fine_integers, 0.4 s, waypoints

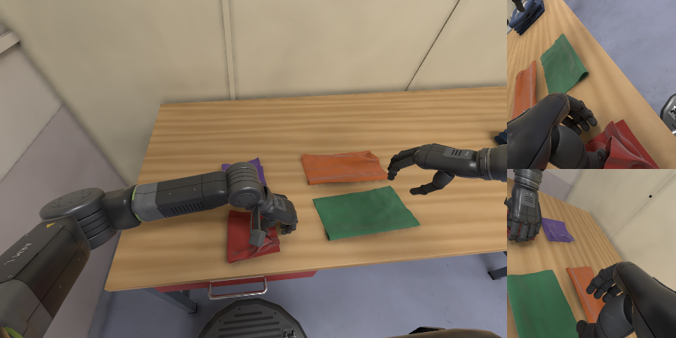R 349 -400 972, 14 12 -98, 75 64 18, 41, tips 14 19 124, 21 75 125, 4 75 126, -13 76 122, -28 78 109. L 322 -95 830, 0 13 -99, -3 99 13, 36, tips 15 -22 124, 21 -72 125, 4 -72 125, -13 -73 122, -28 -75 109. Base. Head -6 49. Camera 84 -11 1389, 63 -6 -77, -10 -99 0
34904,-39993,97166,12818,27729,2526,4112,1448,1894,12425,2098,7472,12536,368,7541,12557,-1293,7599,12163,-2788,7786,10932,32238,-9455,83015,-463,31341,1981,3554,1519,-2176,12414,2101,-7229,12509,396,-7232,12502,-1257,-7287,12192,-2798,-7491,10933,0,0,0,-1005,8486

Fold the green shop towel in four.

34889,-39987,97179,12818,27730,2519,4102,1462,1906,12427,2093,7391,12532,372,7500,12552,-1288,7524,12163,-2778,7723,10930,31761,-13180,83486,-460,31342,-2133,4483,1505,-1709,12416,2102,-7682,12511,394,-7723,12504,-1258,-7754,12194,-2701,-7957,10935,13,1,0,-1002,8483
